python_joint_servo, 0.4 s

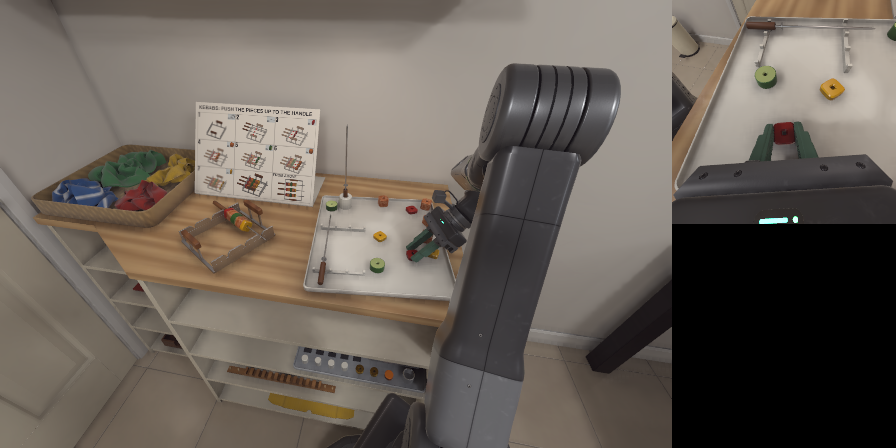R joints -22 39 80 37 83 53, 439 240 144, -49 45 -75, 68 73 0, 29. Torso joints 380. Base. Head 40 39. Camera -102 55 673, 60 49 -63, 64 -77 0
arm.servo_j([-0.379, 0.684, 1.396, 0.651, 1.457, 0.918])
arm.gripper.move(0.029)
torso.move(0.380)
base.move(0.000, 0.000, 0.000)
head.move(0.691, 0.681)

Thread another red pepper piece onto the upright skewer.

arm.servo_j([-0.380, 0.657, 1.381, 0.649, 1.490, 0.943])
arm.gripper.move(0.019)
head.move(0.689, 0.681)
